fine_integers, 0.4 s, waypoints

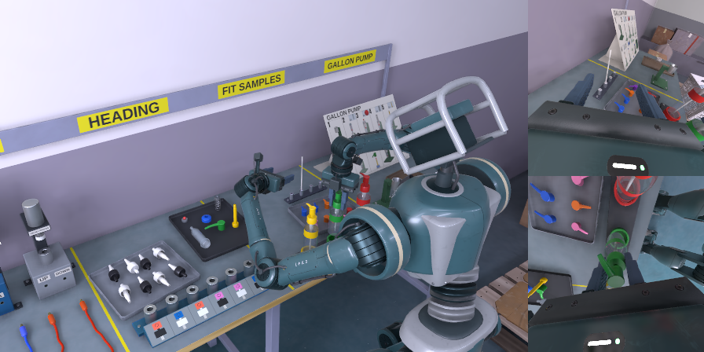R 378 6 171, 0 0 -100, -93 -36 -1, 31. L 596 77 203, 34 -91 -24, -94 -35 0, 76. Base. Camera -538 955 1052, 70 -50 -51, -58 -82 0
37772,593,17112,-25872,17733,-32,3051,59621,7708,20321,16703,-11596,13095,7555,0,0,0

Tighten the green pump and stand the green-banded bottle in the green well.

37119,560,16775,-26067,17534,81,2462,59623,7722,20314,16722,-11585,13117,7555,3,11,1
